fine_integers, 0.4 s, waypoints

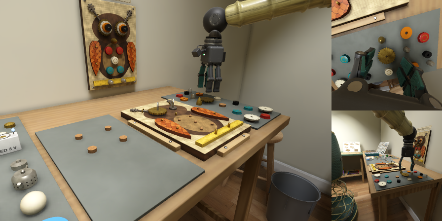R 716 -414 852, 0 0 -100, 87 -50 0, 68. Camera 288 202 1008, 69 -64 -34, -67 -74 3
71613,-41447,85182,27143,15749,15,6843

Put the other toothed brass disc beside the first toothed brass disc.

71664,-41474,80989,27141,15752,16,6843
